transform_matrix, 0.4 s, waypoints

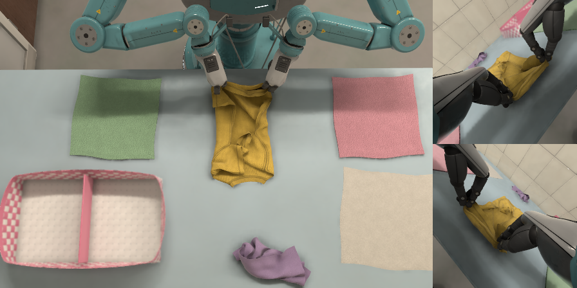R 365 -65 834, 0 12 -99, 97 26 3, 0, tips 13 42 125, 21 49 125, 2 48 124. L 364 73 833, 1 -13 -99, -97 25 -4, 0, tips 16 -44 125, 23 -55 127, 5 -39 121. Base. Camera 837 -69 2042, -23 -1 -97, -1 100 0
right matrix: -0.260 0.965 0.001 0.365 0.958 0.258 0.125 -0.065 0.120 0.033 -0.992 0.834; gripper: 0.000; thumb: 0.013 0.042 0.125; index: 0.021 0.049 0.125; middle: 0.002 0.048 0.124
left matrix: -0.250 -0.968 0.006 0.364 -0.960 0.247 -0.134 0.073 0.129 -0.039 -0.991 0.833; gripper: 0.000; thumb: 0.016 -0.044 0.125; index: 0.023 -0.055 0.127; middle: 0.005 -0.039 0.121
base: 0.000 0.000 0.000

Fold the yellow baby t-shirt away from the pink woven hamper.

right matrix: -0.271 0.959 0.089 0.351 0.955 0.256 0.149 -0.066 0.120 0.125 -0.985 0.810; thumb: 0.019 0.075 0.109; index: 0.019 0.028 0.115; middle: 0.005 0.039 0.119
left matrix: -0.261 -0.961 0.093 0.350 -0.958 0.246 -0.149 0.073 0.120 -0.128 -0.984 0.808; thumb: 0.019 -0.077 0.109; index: 0.018 -0.029 0.115; middle: 0.005 -0.037 0.119
